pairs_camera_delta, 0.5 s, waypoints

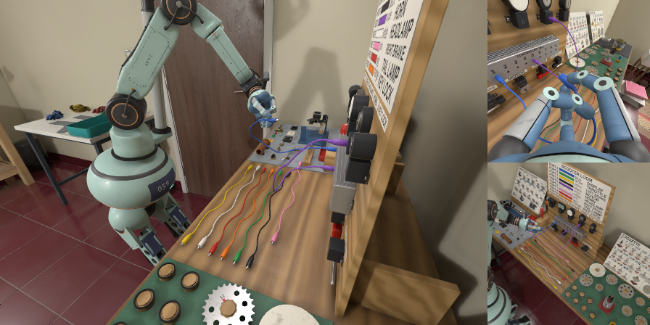R 79 -132 670, 19 65 -73, -92 38 10, 18, tips 0 28 100, 11 -1 143, -12 0 143. Base. Camera 1305, -4 -88 -48

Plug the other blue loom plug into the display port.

position x=+134 y=-11 z=-41 rotation rx=-4.5 ry=-12.2 rz=+4.2 grip=-14 thumb thumb_x=+0 thumb_y=+0 thumb_z=+1 index index_x=-17 index_y=+0 index_z=-8 middle middle_x=+18 middle_y=-2 middle_z=-9 | base forward=+0 left=+0 turn_left=+0.0
